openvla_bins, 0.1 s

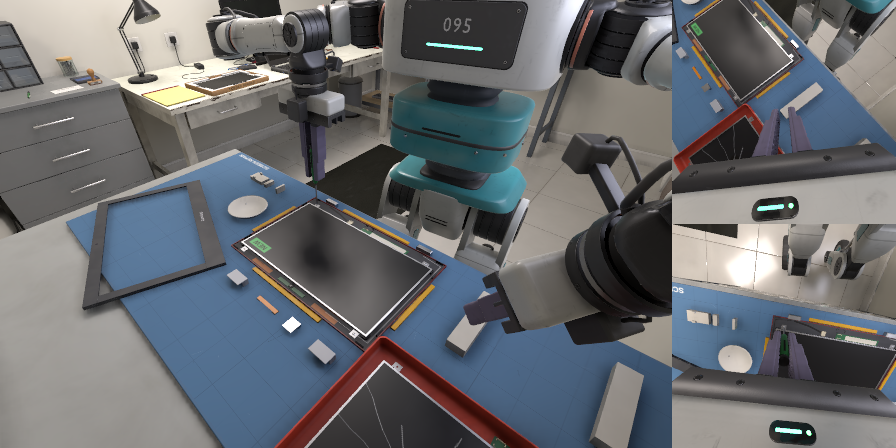R -44 -110 708, 2 79 61, 75 39 -53, 13. L 175 101 393, -12 40 91, 96 -19 21, 16. Base. Camera 443, -2 -79 -61

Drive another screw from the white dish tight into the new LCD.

128 128 128 129 161 154 0 128 128 128 128 128 128 33 128 128 128
